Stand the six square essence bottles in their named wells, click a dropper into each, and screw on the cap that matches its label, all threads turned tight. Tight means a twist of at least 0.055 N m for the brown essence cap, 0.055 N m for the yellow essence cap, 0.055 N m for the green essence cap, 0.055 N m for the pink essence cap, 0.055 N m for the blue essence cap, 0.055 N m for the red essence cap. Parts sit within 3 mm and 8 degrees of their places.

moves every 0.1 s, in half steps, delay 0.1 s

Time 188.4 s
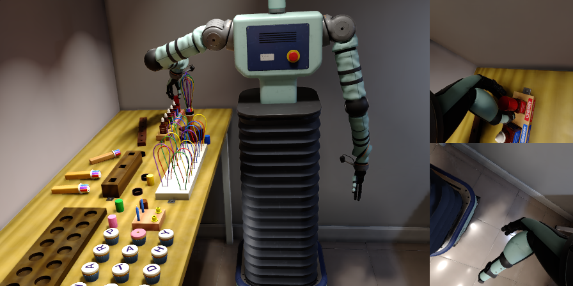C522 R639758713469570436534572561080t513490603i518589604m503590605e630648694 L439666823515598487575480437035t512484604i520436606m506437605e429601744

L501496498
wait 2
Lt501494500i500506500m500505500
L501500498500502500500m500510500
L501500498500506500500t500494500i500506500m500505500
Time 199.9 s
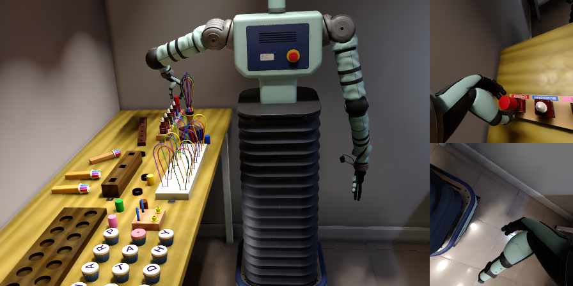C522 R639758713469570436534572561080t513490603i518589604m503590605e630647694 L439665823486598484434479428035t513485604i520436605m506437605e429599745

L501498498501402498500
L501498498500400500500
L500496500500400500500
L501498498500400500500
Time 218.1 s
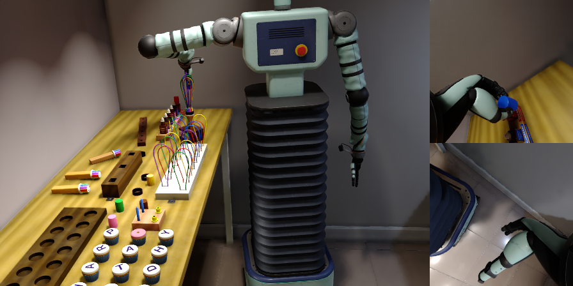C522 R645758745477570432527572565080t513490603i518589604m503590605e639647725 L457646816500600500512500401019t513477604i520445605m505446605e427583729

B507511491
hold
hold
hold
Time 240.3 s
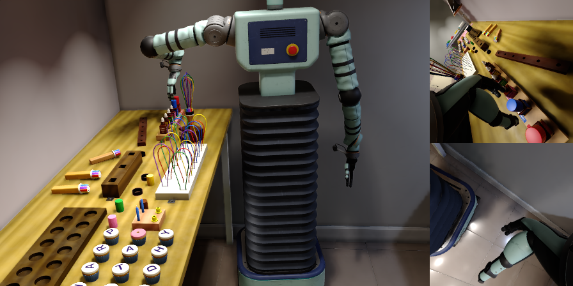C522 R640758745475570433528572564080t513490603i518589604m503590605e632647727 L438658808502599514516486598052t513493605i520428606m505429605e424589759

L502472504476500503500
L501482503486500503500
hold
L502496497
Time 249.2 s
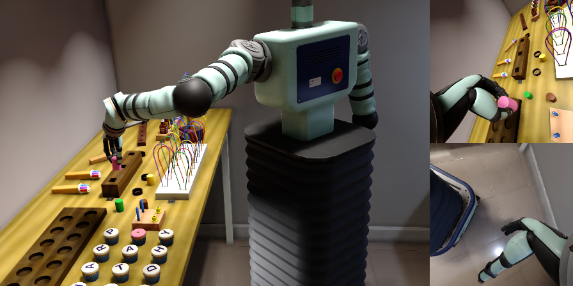C522 R621758672520570431484572568080t513490603i518589604m503590605e626647652 L418639572503600497576495436019t512477605i520446606m506445605e485583507

L506526513504442505500t501494499m500503499e524598514
L503520507504458505500t502492498m500504499
L501510503501478503500t502488497i499507498m500505498
Lt502487496
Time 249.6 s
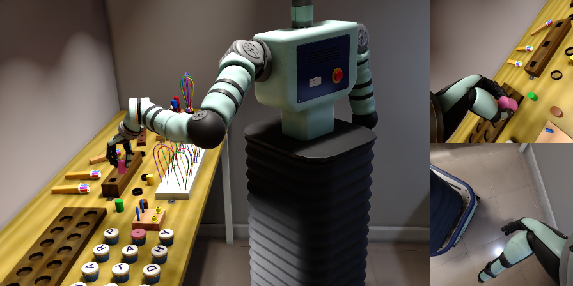C522 R621758672520570431484571568080t513490603i518589604m503590605e626647653 L419644574500600500595500468019t512478605i520446605m505446605e489597510

hold
Lt501488497
Lt501488497m500506498
Lt501487497i498508498
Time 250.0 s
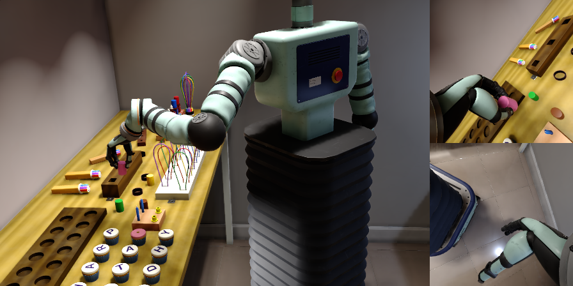C522 R621758672520570431484571568080t513490603i518589604m503590605e626647653 L419645574500600500595500470018t513477604i521446605m505446605e488598510

L501498503
L499498504t502487497
hold
Lt502489497i499507498
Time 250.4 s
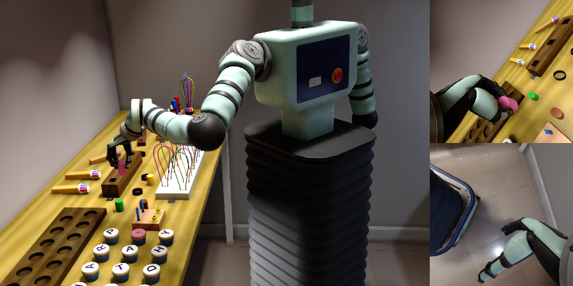C522 R621758672520570431484571568080t513490603i518589604m503590605e626647653 L419645575500600500595500470018t512477604i520446606m505446605e488598510

Lt502490497m500505498
Lt501491498i499506498
Lm500504498 B503499497
B511495490
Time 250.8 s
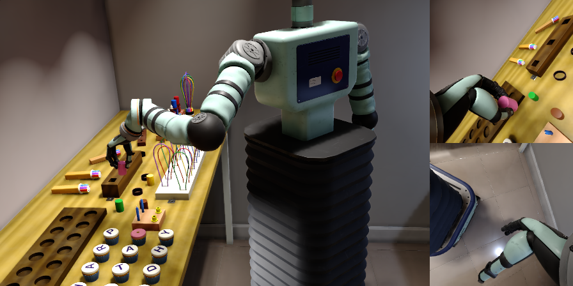C522 R621758672520570431484571568080t513490603i518589604m503590605e626647653 L419645575500600500595500470019t513478604i520446605m505446605e488598511

Lt501489498 B523490479
Lt501488497i499506498m500505498 B535485468
B544481460
B551477454
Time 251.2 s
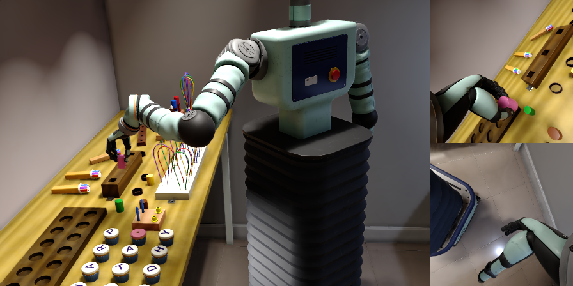C522 R623758680515570430489571569080t513490603i518589604m503590605e626647663 L414645597500600501593500463019t512478605i520447605m506446605e475598533

Lt502488497 B555475450
B556475449
B554476450
B549478454
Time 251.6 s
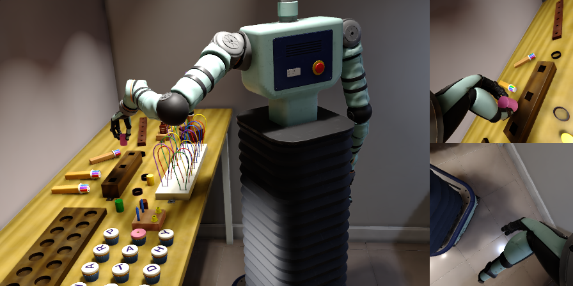C522 R628758697504570428500572570080t513490603i518589604m503590605e629647678 L409645648500600500586500449019t513478605i520446605m506446605e460598574

B541481461
B532486470
B521491481
B510496492
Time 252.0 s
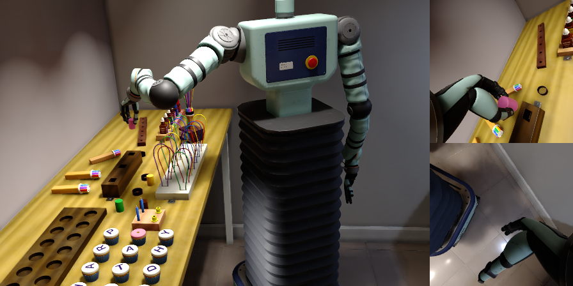C522 R633759707496569428508572569080t513490603i518589604m503590605e632647687 L410645683500600499580500440019t513478605i520446605m506446605e454598599

B508499493
B517500485
B530499474
B541497464
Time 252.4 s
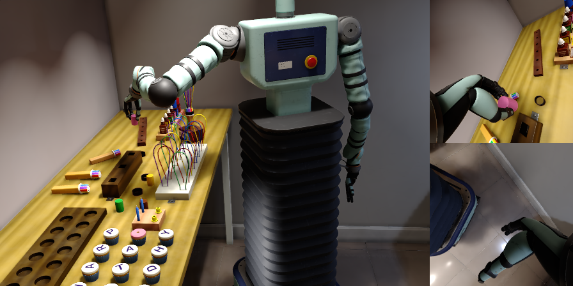C522 R633758708493571430510571570080t513490603i518589604m503590605e631647691 L410644691500600501578501437019t513478605i520446605m506446605e448598612

B551496456
B558496450
B560495448
B559495448
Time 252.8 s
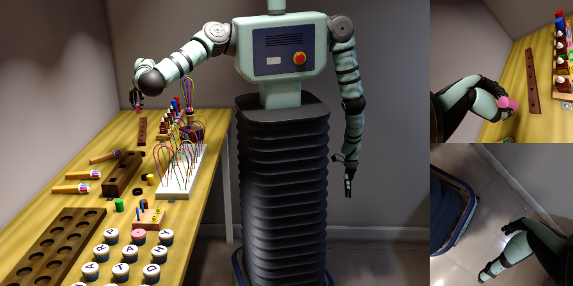C522 R633758722483570430520572567080t513490603i518589604m503590605e629647705 L410645739500600499568500427019t513478605i520446605m506446605e436598653

B556496451
B550496456
B540497465
B529498475
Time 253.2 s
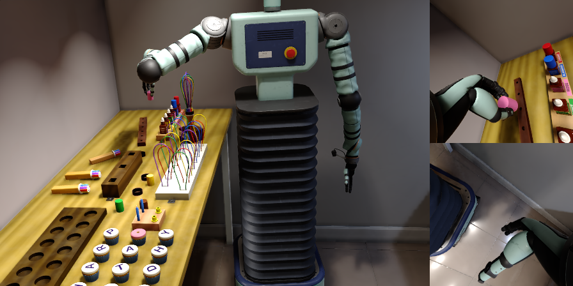C522 R636758733474570433529572564080t513490603i518589604m503590605e628647714 L416645778500600500558500418019t513478605i520446605m506446605e432598684

B517499486
hold
hold
hold
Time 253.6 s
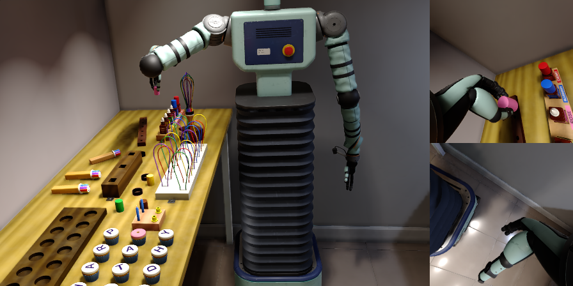C522 R637758737471570434532572562080t513490603i518589604m503590605e629647718 L420645793500600500554500416019t513478605i520446605m506446605e431598698

hold
hold
hold
hold
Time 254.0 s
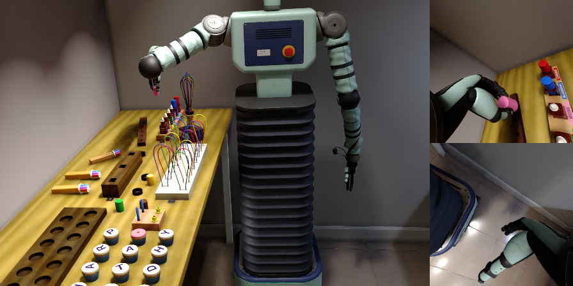C522 R637758736471570435532571562080t513490603i518589604m503590605e629647718 L420645791500600500554500416019t513478605i520446605m506446605e431598698

hold
hold
L521498502493498496500
L543504507488494492500
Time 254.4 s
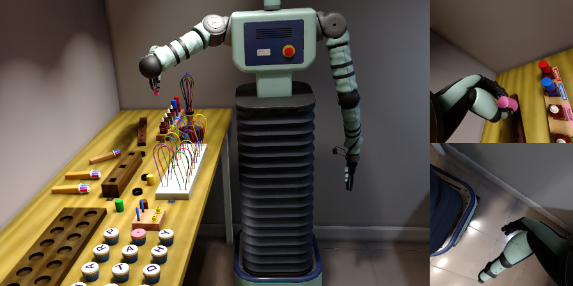C522 R637758736471570435532571562080t513490603i518589604m503590605e629647718 L420645792501600499554499416019t513478605i520446605m506446605e430597699

L565522510487490491500
L573540510485490490500
L552548508486492488500
L524546504488494490500
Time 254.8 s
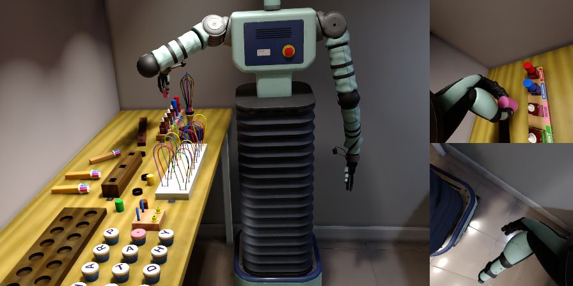C522 R637758736471570435532572562080t513490603i518589604m503590605e629647718 L434652793508599489559487420019t513478605i520446605m506446605e427600708

L507526500492498494500
L500506500497500498500
hold
L502496501
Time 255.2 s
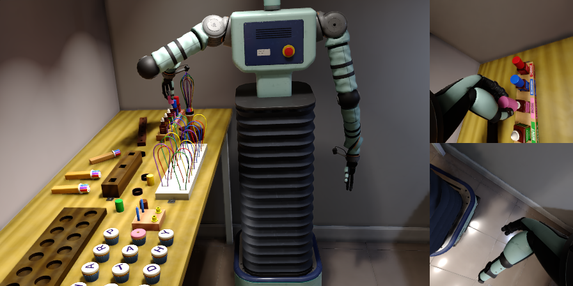C522 R637758736471570435532571562080t513490603i518589604m503590605e629647718 L435657793512598484560480422019t513478605i520446605m506446605e427601710

hold
hold
L503506502506500506500t502487496i499507498m499506498
L504516501509500511500t502486496
L504520501507500507500
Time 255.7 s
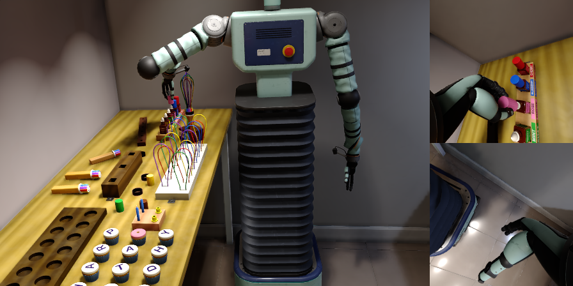C522 R637758736471570435532572562080t513490603i518589604m503590605e629647718 L435658794509599487560484422018t513477604i521446605m505446605e429604708

L503522499i498508498
L500520500
L502516501
L502512501
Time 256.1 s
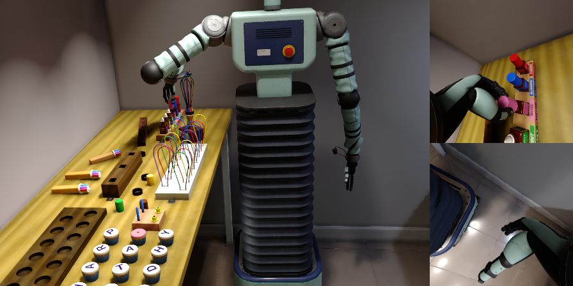C522 R637758736471570435532571562080t513490603i518589604m503590605e629647718 L436663793507599489560487421018t513477604i520446606m505446605e431607708

L502508501
L502506501500510500500
L502504501499526497500
L502500501498558496500
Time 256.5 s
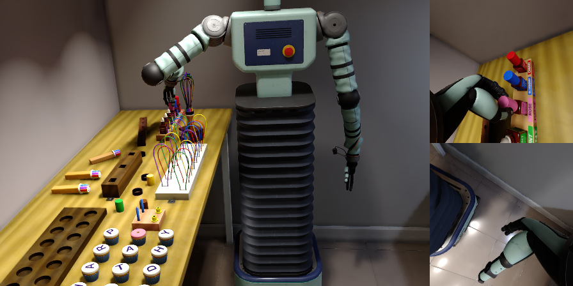C522 R637758736471570435532572562080t513490603i518589604m503590605e629647718 L436666794507599489556487418018t513477604i520446606m505446605e430605707

L502500501497586498500
L503500502497598498500
L503500502496600499500e459406555
L503500502494600501500t501487497e470426564
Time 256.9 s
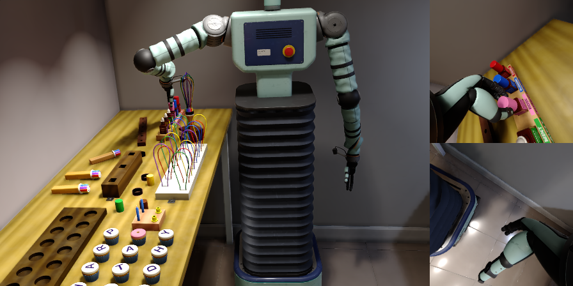C522 R637758736471570435532571562080t513490603i518589604m503590605e629647718 L436666793499599484495484401018t513477604i520446606m505446605e421586714

L503500502494600501500
L502500501496598502500e494506539
L503498499497600501500
L504498498497602501500t500485496i499507498
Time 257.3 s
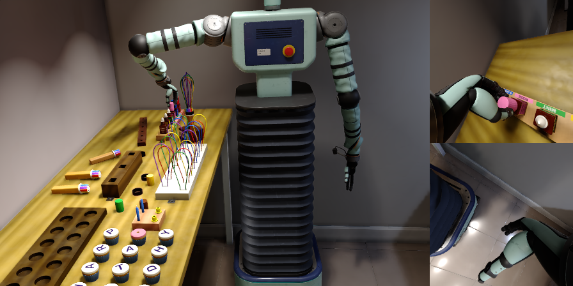C522 R637758737471570434532572562080t513490603i518589604m503590605e629647718 L436666794485598487429480432019t513478605i520447605m505447605e419584724

L501500498497600501500
L501500498498600499500
L501500498500602500500
L501500498499602502500
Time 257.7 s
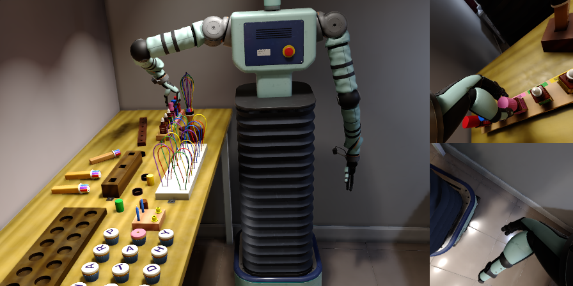C522 R637758736471570435532572562080t513490603i518589604m503590605e629647718 L436666794481598501402481501019t512478605i520447605m505446605e419589733

L501500498499600502500
L499500497499600502500
L499500497499600502500
L500500500501602503500
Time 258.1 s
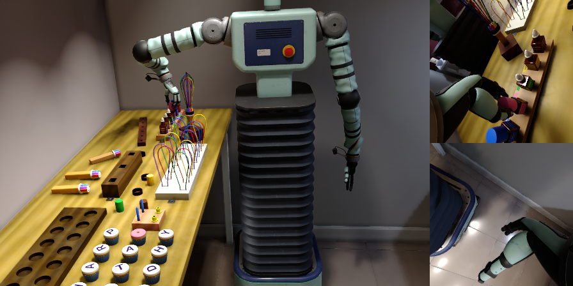C522 R637758736471570435532572562080t513490603i518589604m503590605e629647718 L436666793487598514430481569019t512478605i520447605m505446605e419591741

L499500502501602503500
L499500502499600502500e505518511
L497500501500600500500
L499500502502600501500
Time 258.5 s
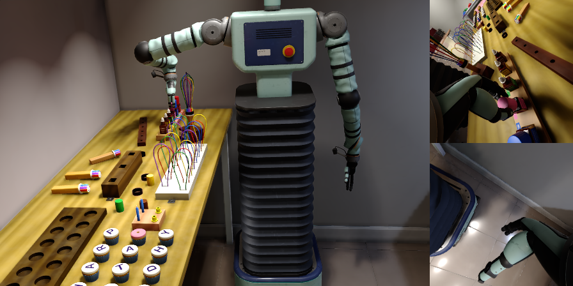C522 R637758736471570435532572562080t513490603i518589604m503590605e629647718 L436666793498598519489481597019t512478605i520447605m505446605e420593744

L501500503502594501500
L501500503502558501500
L501500503501520503500
hold
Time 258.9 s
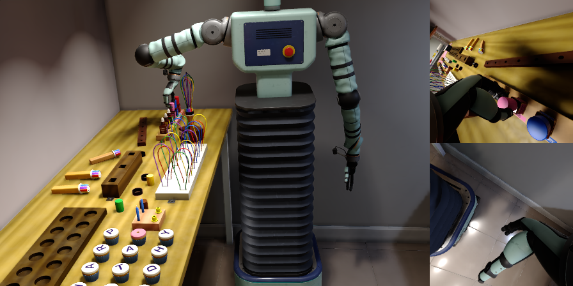C522 R637758736471570435532571562080t513490603i518589604m503590605e629647718 L436666793510598517549480585019t512478605i520447605m505446605e420595742

hold
L503498502503498499500t502489497i499505498m501504498
L503498502503494499500t501496499i500502499m500501499
L503496502502488501500t500501500i500499500m499500500
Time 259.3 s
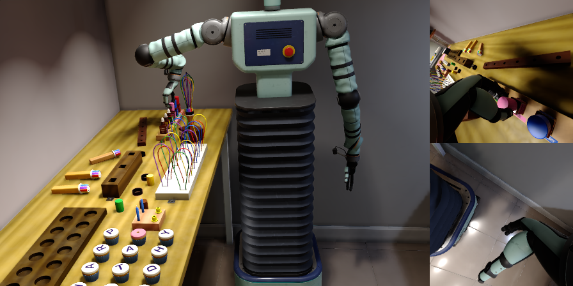C522 R637758736471570435532572562080t513490603i518589604m503590605e629647718 L436666793510598517549480585019t512478604i520447605m505446605e420595742

L503492502500476500500t500502500m499499500e501500503
L503492502500446500500t500502500i500498500m500498500
L503494499500414500500t500502500i500498500m500497500
L503494499500402500500t500505500i500493500m500494500
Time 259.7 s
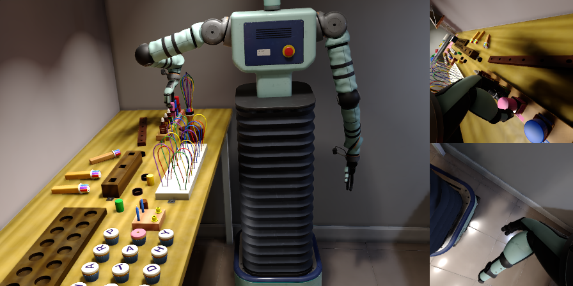C522 R637758736471570435532572562080t513490603i518589604m503590605e629647718 L436666794504598519520480596024t511480605i521445605m504444605e420593744

L504494501500400500500t501505500i499492500m501493500
L504496501500400500500t501503500m501495501e497494486
L502496501500400500500t501501500
L502498501500402500500
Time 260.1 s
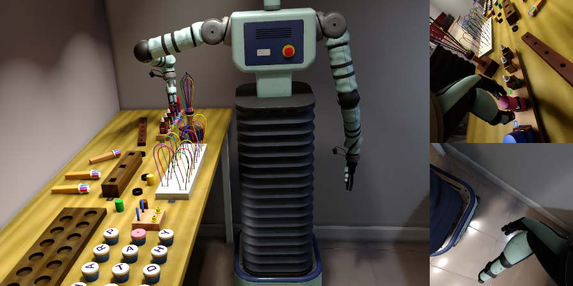C522 R637758737471570434532572562080t513490603i518589604m503590605e629647718 L436665794489598517446480582035t512485605i520437605m505437605e419591741

L503498502500402500500
L503496502500400500500
L502496501500400500500
L502496501500402500500
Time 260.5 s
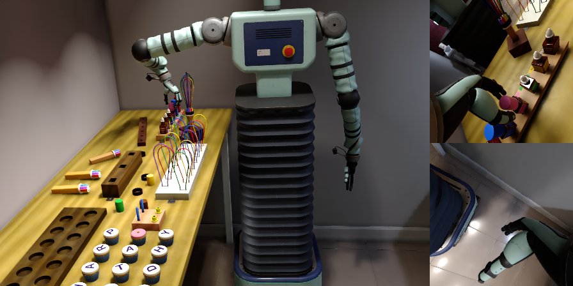C522 R637758737471570435532572562080t513490603i518589604m503590605e629647718 L436665794481598506407480530036t512485605i520436605m505436606e419588736

L501498503500402500500e501488455
L501498503500400500500
L501496503502400501500
L501496503502400501500
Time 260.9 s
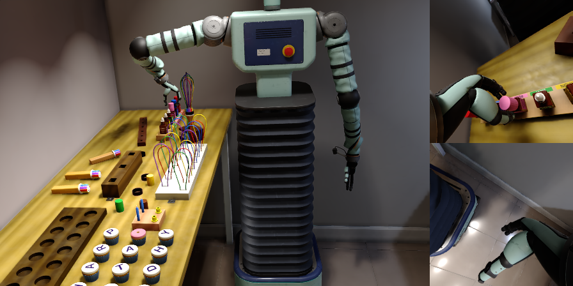C522 R637758736471570435532572562080t513490603i518589604m503590605e629647718 L436665794483598489417479449036t512485605i520436605m505436606e418582725

L499498502502400501500e498458484
L502498501501400498500e502480479
L502496501501402498500
L500498500500400500500
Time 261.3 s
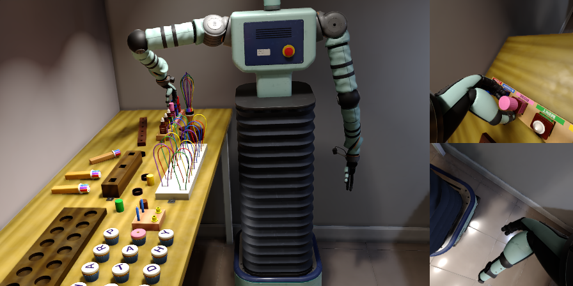C522 R637758736471570435532572562080t513490603i518589604m503590605e629647718 L436665794493598481467480408036t512485605i520436605m505436606e418577722

L499498502502398501500
L497498501502398501500
L497500501499406502500
L499500502499442502500
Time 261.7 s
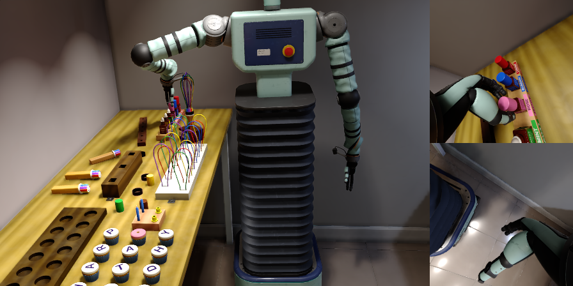C522 R637758736471570435532571562080t513490603i518589604m503590605e629647718 L436665793509598482540480411036t512485605i520436605m505436606e422591714

hold
hold
L503498499500500500500
hold
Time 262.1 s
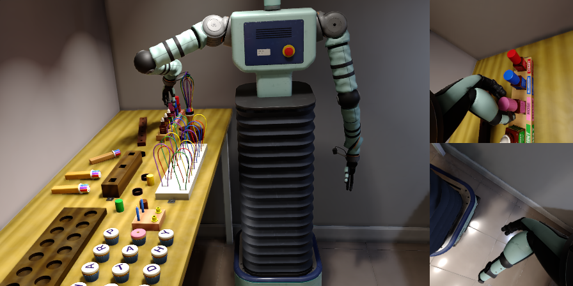C522 R637758736471570435532572562080t513490603i518589604m503590605e629647718 L435666794513598485562480424036t512485605i520436605m505436606e424596714

Lt500496500i500503500m500504500
L502500501t500494500i500508500m500506500
L502500501500502500500m500506500
L502498501500506500500t500495500m500506500
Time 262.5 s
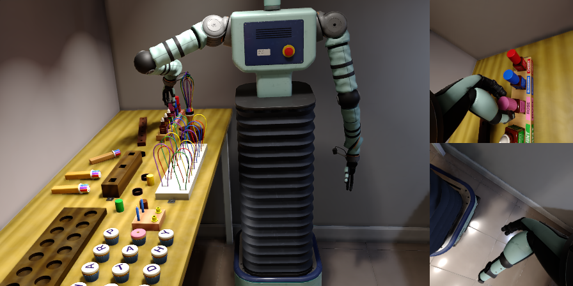C522 R637758736471570435532572562080t513490603i518589604m503590605e629647718 L436666794513598485562480424027t512481605i520441605m505441606e424597714

L502498501500512500500t500495500i500504500m500505500
L502498501499524502500t500499500i500501500m500501499
L502498501500542500500t501494498i500502499m500503498
L503498502500568500500t501489497i499504499m500505498e487456506
